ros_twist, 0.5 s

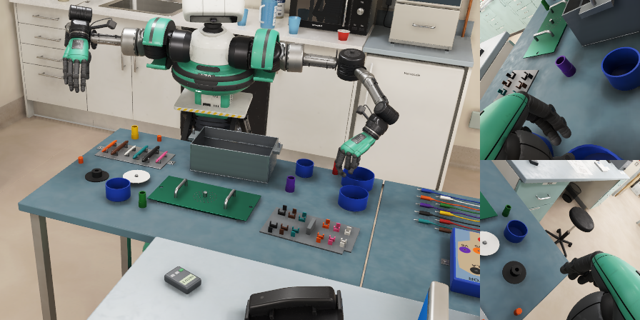R 449 -329 1117, 0 1 -100, 97 26 0, 96, tips 15 -12 123, 21 106 124, 4 106 125, -13 107 122, -28 104 102. L 419 543 914, 0 -1 -100, -60 80 -1, 16, tips 15 -32 125, 24 -63 126, 6 -63 126, -10 -40 66, -21 -39 60. Base. Camera 2094 465 1750, -88 -14 -45, -19 98 6

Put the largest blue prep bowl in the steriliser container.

right_twist: {linear: {x: 0.000, y: 0.000, z: 0.000}, angular: {x: 0.00, y: 0.00, z: 0.00}}
right_gripper: {position: 0.096}
right_thumb: {thumb_x: 0.000, thumb_y: 0.000, thumb_z: 0.000}
right_index: {index_x: 0.000, index_y: 0.000, index_z: 0.000}
right_middle: {middle_x: 0.000, middle_y: 0.000, middle_z: 0.000}
right_ring: {ring_x: 0.000, ring_y: 0.000, ring_z: 0.000}
right_little: {little_x: 0.000, little_y: 0.000, little_z: 0.000}
left_twist: {linear: {x: -0.003, y: 0.002, z: -0.031}, angular: {x: 0.02, y: -0.01, z: 0.01}}
left_gripper: {position: 0.000}
left_thumb: {thumb_x: 0.000, thumb_y: -0.017, thumb_z: 0.000}
left_index: {index_x: 0.000, index_y: 0.023, index_z: 0.000}
left_middle: {middle_x: 0.000, middle_y: 0.020, middle_z: 0.000}
left_ring: {ring_x: 0.000, ring_y: 0.000, ring_z: 0.000}
left_little: {little_x: 0.000, little_y: 0.000, little_z: 0.000}
cmd_vel: {linear: {x: 0.000, y: 0.000}, angular: {z: 0.000}}
